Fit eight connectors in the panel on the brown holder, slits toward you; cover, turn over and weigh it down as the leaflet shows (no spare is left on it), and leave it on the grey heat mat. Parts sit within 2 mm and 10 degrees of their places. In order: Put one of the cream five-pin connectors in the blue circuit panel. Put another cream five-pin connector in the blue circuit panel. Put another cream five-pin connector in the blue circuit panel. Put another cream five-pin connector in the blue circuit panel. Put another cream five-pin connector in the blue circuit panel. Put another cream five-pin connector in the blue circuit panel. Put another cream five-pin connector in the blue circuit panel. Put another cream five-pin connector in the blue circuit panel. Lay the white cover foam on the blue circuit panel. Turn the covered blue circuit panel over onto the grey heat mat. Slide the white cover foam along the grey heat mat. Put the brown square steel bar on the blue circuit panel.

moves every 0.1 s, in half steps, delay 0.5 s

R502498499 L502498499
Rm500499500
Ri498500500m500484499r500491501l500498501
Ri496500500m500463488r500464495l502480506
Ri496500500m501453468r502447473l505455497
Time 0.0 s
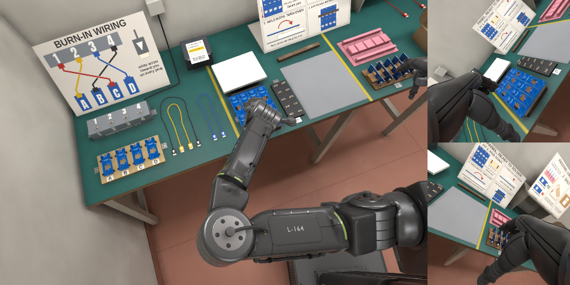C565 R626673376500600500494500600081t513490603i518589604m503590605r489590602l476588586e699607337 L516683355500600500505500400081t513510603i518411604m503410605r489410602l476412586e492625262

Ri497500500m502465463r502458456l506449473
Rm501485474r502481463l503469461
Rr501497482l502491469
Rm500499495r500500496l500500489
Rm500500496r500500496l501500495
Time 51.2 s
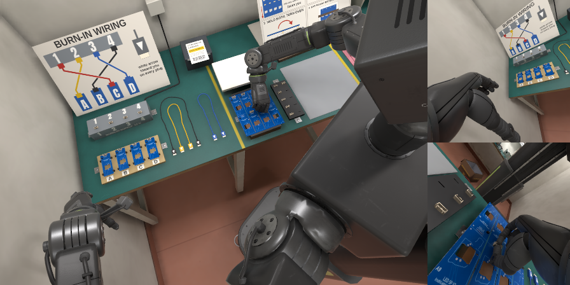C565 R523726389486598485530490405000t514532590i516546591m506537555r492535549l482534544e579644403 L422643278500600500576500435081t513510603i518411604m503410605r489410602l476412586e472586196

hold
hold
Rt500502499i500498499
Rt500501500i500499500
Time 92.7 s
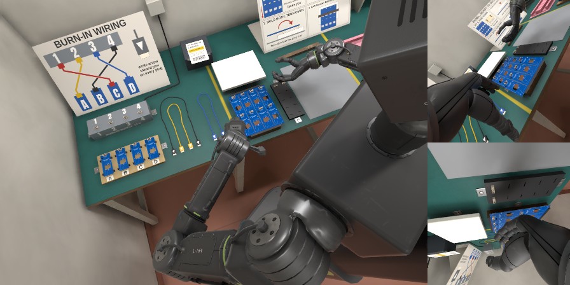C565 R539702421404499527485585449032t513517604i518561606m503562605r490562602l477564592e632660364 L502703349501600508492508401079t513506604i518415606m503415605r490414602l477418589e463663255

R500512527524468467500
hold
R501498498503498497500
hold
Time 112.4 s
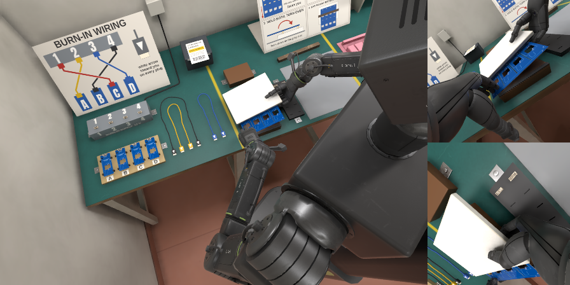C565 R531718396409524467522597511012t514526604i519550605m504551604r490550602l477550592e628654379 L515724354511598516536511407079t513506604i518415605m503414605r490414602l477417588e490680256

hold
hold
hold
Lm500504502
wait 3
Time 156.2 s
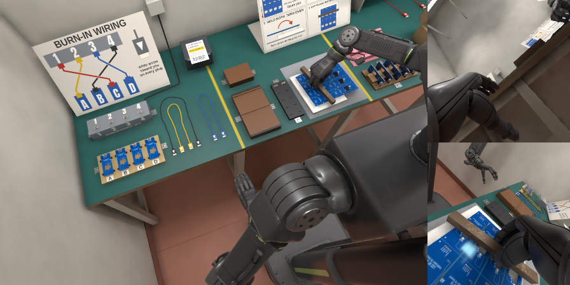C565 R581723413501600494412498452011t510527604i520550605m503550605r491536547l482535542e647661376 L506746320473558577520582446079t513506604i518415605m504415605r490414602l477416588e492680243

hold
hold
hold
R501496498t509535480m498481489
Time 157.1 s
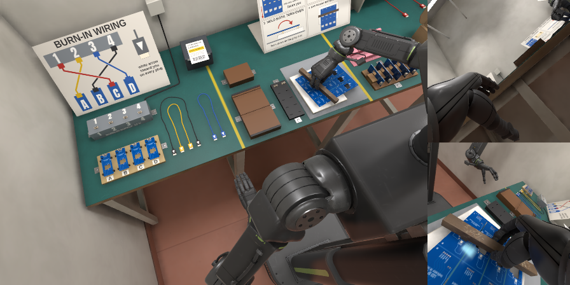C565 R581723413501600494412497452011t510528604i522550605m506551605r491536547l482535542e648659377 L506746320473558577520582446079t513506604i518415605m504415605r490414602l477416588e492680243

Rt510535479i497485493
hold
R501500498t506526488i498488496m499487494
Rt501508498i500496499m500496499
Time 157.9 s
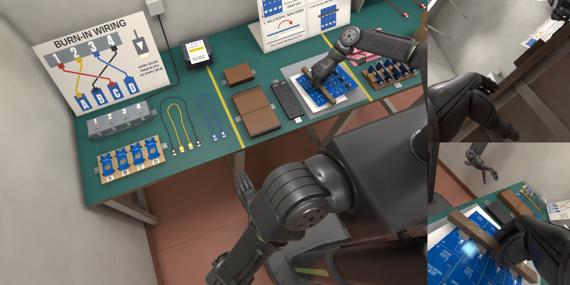C565 R582723412501600494412498452011t513528603i520552605m505551605r491536547l482535542e648659377 L506746320473558577520582446079t513506604i518415605m504415605r490414602l477416588e492680243

Rt499494499i500506500m500506500r500500501l500500501
Rt500493500i500507500r500499503l500499503
Rt501495501i500504500r500498506l501497504
Rr500500504l500499503
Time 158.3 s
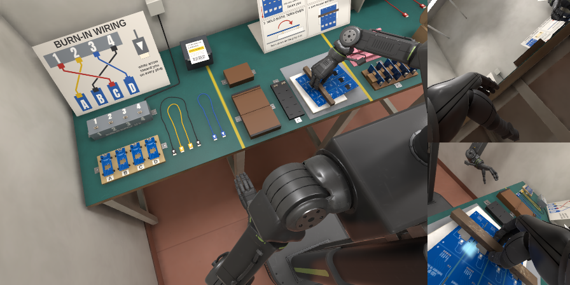C565 R582723412501600494412498452016t512525604i520553605m505553605r491536547l482535542e648659377 L506746320473558577520582446079t513506604i518415605m504415605r490414602l477416588e492680243

R501494498r500500502l501498503
R501480498r500500502
R503462497l501499502
R510444493r500500502
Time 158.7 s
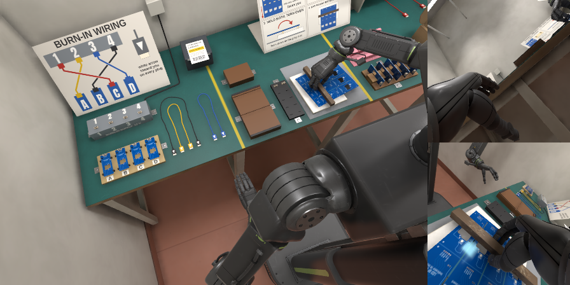C565 R582723412501600494412498452027t511520604i520559605m505559605r491535549l481535544e648659377 L506746320473558577520582446079t513506604i518415605m504415605r490414602l477416588e492680243

R517434486r500500502e541464502
R523430480l500500501e548454501
R523434478499500502500e546456499
R518456482l500501501
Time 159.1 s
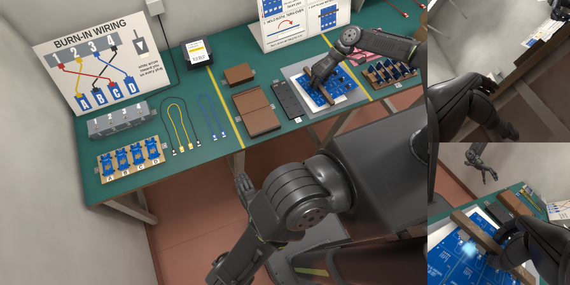C565 R582721412501600494412498452029t512518605i520560605m505559605r491534553l482532548e649659377 L506746320473558577520582446079t513506604i518415605m504415605r490414602l477416588e492680243

R509478490
hold
hold
hold
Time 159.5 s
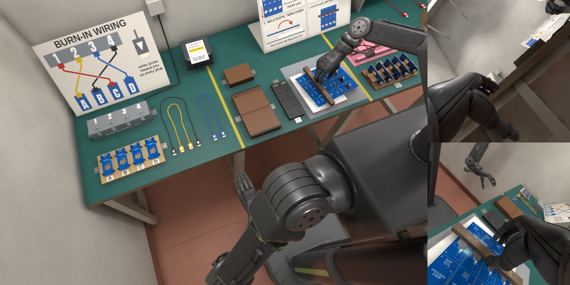C565 R584710410501600495412498452029t512518605i520560605m505559605r491534555l482532549e655654377 L506746320473558577520582446079t513506604i518415605m504415605r490414602l477416588e492680243

hold
hold
hold
hold
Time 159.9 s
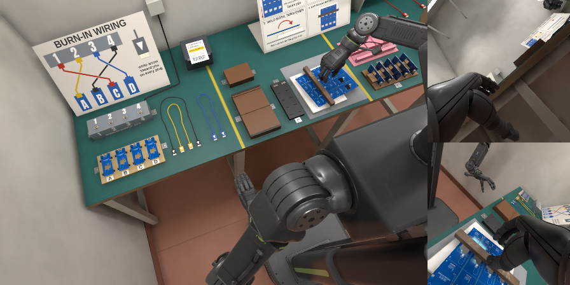C565 R586706409500600494412497452029t512518605i520560605m505559605r491534555l482533550e659650377 L506746320473558577520582446079t513506604i518415605m504415605r490414602l477416588e492680243

hold
hold
hold
hold
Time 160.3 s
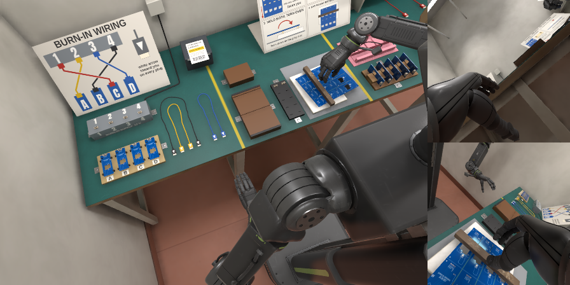C565 R586706409500600494412497452029t512518605i520560605m505559605r491534555l482533550e659650377 L506746320473558577520582446079t513506604i518415605m504415605r490414602l477416588e492680243

hold
hold
hold
hold
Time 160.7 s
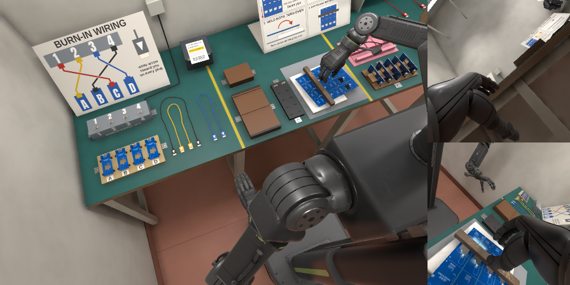C565 R586706409500600494412497452029t512518605i520560605m505559605r491534555l482533550e659650377 L506746320473558577520582446079t513506604i518415605m504415605r490414602l477416588e492680243

done
